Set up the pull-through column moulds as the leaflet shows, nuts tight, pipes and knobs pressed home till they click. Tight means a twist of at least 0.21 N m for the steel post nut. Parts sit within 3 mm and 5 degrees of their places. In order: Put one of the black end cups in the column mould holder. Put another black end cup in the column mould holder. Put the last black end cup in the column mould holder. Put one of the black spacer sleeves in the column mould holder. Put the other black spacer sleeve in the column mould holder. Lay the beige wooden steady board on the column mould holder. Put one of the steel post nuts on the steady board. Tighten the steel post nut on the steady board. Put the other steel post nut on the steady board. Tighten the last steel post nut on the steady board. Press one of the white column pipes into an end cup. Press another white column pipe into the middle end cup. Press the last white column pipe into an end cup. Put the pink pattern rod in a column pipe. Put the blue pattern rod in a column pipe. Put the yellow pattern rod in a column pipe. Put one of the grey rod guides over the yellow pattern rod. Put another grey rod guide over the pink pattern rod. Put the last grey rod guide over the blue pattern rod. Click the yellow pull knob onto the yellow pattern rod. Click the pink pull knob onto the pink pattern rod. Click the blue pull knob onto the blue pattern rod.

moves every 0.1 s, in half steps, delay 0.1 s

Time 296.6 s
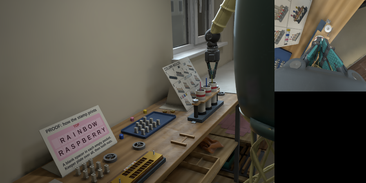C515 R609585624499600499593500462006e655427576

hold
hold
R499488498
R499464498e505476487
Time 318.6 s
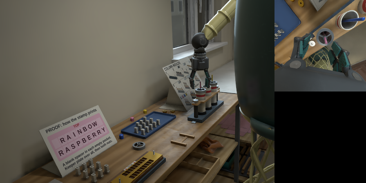C515 R579585578498600499600502498067e670449584

R446522412500526500500
R443530413500526502500
R443534417498524501500
R438534420498524501500
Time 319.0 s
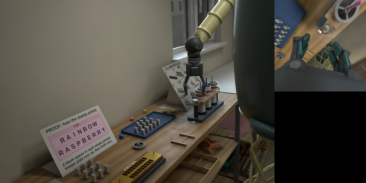C515 R567589560499600500598501479070e650448586

R435536424500524500500
R432534427500524500500e399538499
R427534428500524502500
R426534434500524502503
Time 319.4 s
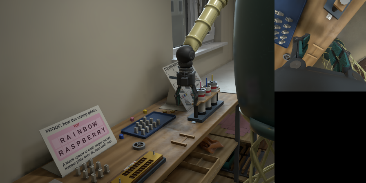C515 R553597543500600500592500461070e627454586

R423536437498524501503
R418536440498524501500
R417534444500526500500
R416534448500526500500
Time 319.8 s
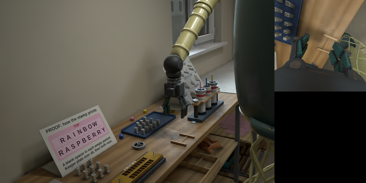C515 R537605529500600499584499445073e606463583

R413534453500524502500
R412534457500524502500
R409534460500524502500
R408534464501524502500
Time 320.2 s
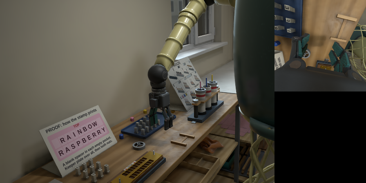C515 R518612519501600499571499430073e586473576

R411532469501522502500
R416530473500522500500
R435522481500516500500
R457514491500510502500
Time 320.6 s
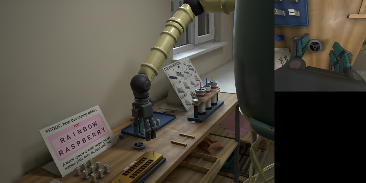C515 R501619512501600499560499420073e571483568

R482508498501506502500
R496502501
hold
hold
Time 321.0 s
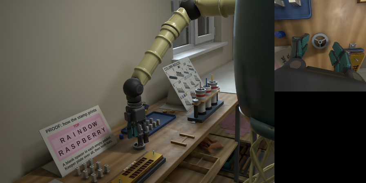C515 R493621510501600499554499416073e567486565

R500500500
hold
hold
R500516500
R501532502498500500496
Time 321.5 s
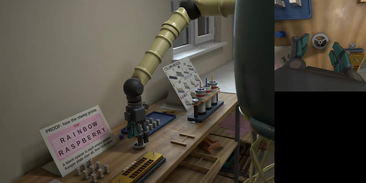C515 R493622510500600499554499416073e567486565

R501538502
R501532502
R500518500
hold
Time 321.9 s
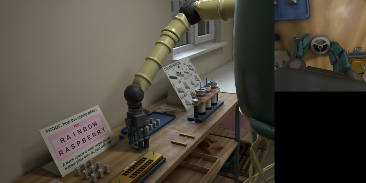C515 R494629510501600498554498416069e567491564

R500500498
R502500500500500500476
hold
R500500500
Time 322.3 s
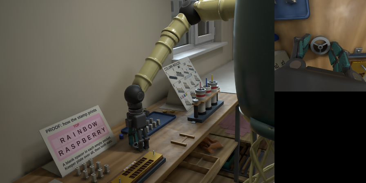C515 R494629510500600498554498416061e567492564

hold
hold
hold
R505480503500498500500
R514458512500494500500
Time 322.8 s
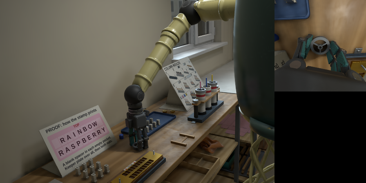C515 R494629510501600498554498416056e567492564

R533448531500488500500
R556452549500484500500
R567452562500480500500
R570450565500478500500
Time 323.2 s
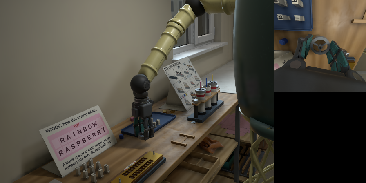C515 R501620517500600499560499420056e575483570

R571450563500478498500e588456545
R571450563500478498500e587456539
R570450565500478498500e590454535
R570450565499478498500
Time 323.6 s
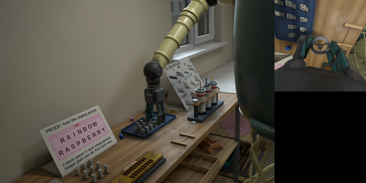C515 R516609530499600499573500431056e593472579

R571450563499478498500
R571450563500480498500
R570450565500480498500
R570450565500478498500
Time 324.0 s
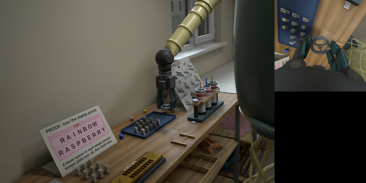C515 R533597546500600499584499446056e614463585

R570450565500478498500
R570450565500478498500
R570450565500478498500
R570450565500478498500
